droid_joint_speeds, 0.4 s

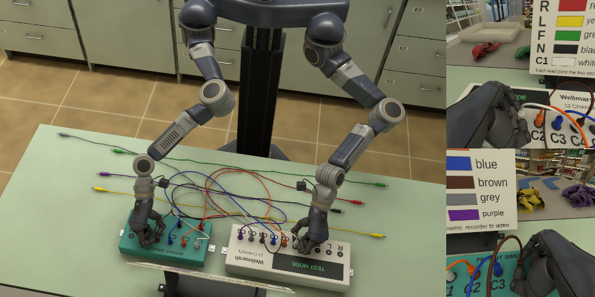R joints -20 87 114 60 -46 -46 -34, 719 -211 59, 23 50 -83, 91 -42 0, 7, tips 18 31 107, 18 62 108, 6 44 68, -10 41 59, -22 40 54. L joints 49 72 -91 77 51 -39 76, 668 208 76, 25 -51 -83, -91 -42 -1, 6, tips 18 -31 106, 19 -61 108, 7 -43 68, -10 -42 59, -22 -41 53. Torso joints 581. Base. Camera 1362 103 1427, -60 -10 -80, -18 98 1

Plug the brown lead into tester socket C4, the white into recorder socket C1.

[-0.18, 0.00, -0.26, -0.11, -0.77, 0.21, 0.58, 0.94, 0.000, 0.000, 0.000, 0.000, 0.000, 0.000, 0.000, -0.002, 0.010, 0.000, -0.003, 0.012, 0.002, -0.002, 0.009, -0.30, 0.26, -0.06, -0.10, -0.02, -0.53, -0.01, 0.93, -0.003, -0.001, 0.000, -0.002, -0.002, 0.000, 0.000, -0.002, 0.008, 0.000, 0.000, 0.007, -0.001, 0.001, 0.007, 0.000, 0.000, 0.000, 0.000]
